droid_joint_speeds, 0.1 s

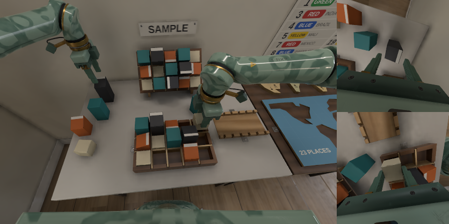R joints 101 35 -102 115 -124 94 -43, 435 -127 108, 1 0 -100, -100 -8 -1, 48. L joints 102 37 -97 65 -119 103 -88, 622 299 156, 0 0 -100, 99 12 0, 61. Torso joints 264. Base. Camera 170 0 527, 57 0 -82, -1 -100 0

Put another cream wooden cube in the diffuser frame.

[-0.01, 0.01, -0.01, 0.01, -0.01, -0.01, 0.00, 0.66, 0.00, -0.01, 0.00, -0.01, 0.00, 0.00, 0.00, 0.44, 0.000, 0.000, 0.000, 0.00]
